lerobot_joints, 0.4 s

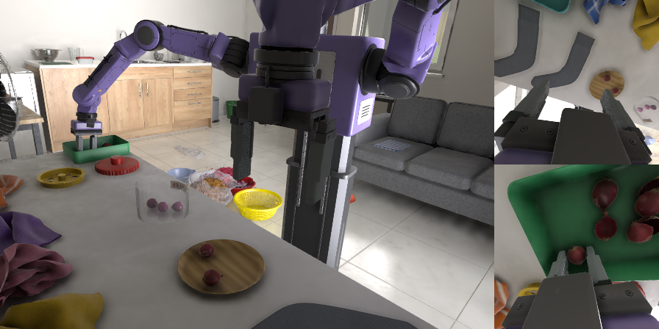R joints 124 59 -31 62 22 -48 43, 332 -740 808, 12 -2 -99, -97 20 -12, 36. L joints 132 12 21 62 2 -89 38, 625 240 1074, 0 0 -100, 0 -100 0, 94. Torso joints 761. Base. Camera 963 430 1234, -77 -54 -35, -58 81 5
{"right_j1.pos": 124.4, "right_j2.pos": 59.3, "right_j3.pos": -31.0, "right_j4.pos": 61.8, "right_j5.pos": 21.9, "right_j6.pos": -47.9, "right_j7.pos": 43.0, "right_grip.pos": 38, "left_j1.pos": 132.0, "left_j2.pos": 12.5, "left_j3.pos": 20.7, "left_j4.pos": 62.4, "left_j5.pos": 1.6, "left_j6.pos": -88.6, "left_j7.pos": 38.4, "left_grip.pos": 100, "t1.pos": 760.9, "forward.pos": 0.0, "left.pos": 0.0, "turn_left.pos": 0.0}

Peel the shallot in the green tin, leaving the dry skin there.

{"right_j1.pos": 104.7, "right_j2.pos": 55.5, "right_j3.pos": -19.9, "right_j4.pos": 43.9, "right_j5.pos": 21.9, "right_j6.pos": -70.8, "right_j7.pos": 61.6, "right_grip.pos": 38, "left_j1.pos": 131.7, "left_j2.pos": 12.3, "left_j3.pos": 20.8, "left_j4.pos": 61.9, "left_j5.pos": 1.8, "left_j6.pos": -89.0, "left_j7.pos": 38.5, "left_grip.pos": 100, "t1.pos": 759.5, "forward.pos": 0.1, "left.pos": 0.0, "turn_left.pos": 0.0}
